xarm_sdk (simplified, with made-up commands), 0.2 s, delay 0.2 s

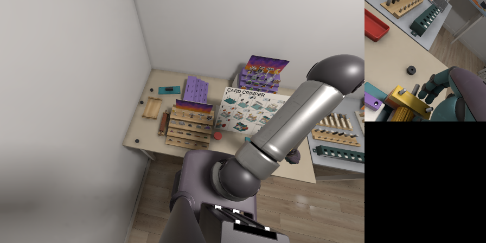R 270 -365 90, 1 0 -100, 2 -100 0, 27, tips 15 26 124, 23 68 125, 6 68 125, -10 40 64, -22 39 58. Base. Camera 2 164 881, 42 8 -90, 19 -98 0
arm.set_servo_cartesian([270.3, -365.3, 90.0, -179.8, -0.6, 1.2])
arm.set_gripper_position(241)
arm.move_thumb(14.8, 25.8, 124.3)
arm.move_index(23.4, 68.2, 125.1)
arm.move_middle(6.4, 67.9, 124.9)
arm.move_ring(-9.8, 40.5, 64.1)
arm.move_little(-21.7, 39.4, 58.0)
base.move(0.0, 0.0, 0.0)

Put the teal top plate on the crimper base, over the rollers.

arm.set_servo_cartesian([273.3, -359.3, 114.3, -180.1, -1.1, 1.7])
arm.set_gripper_position(238)
arm.move_thumb(15.0, 25.7, 124.3)
arm.move_index(23.3, 68.1, 125.1)
arm.move_ring(-9.8, 40.4, 65.5)
arm.move_little(-20.7, 39.4, 59.4)
base.move(0.0, -0.1, 0.0)
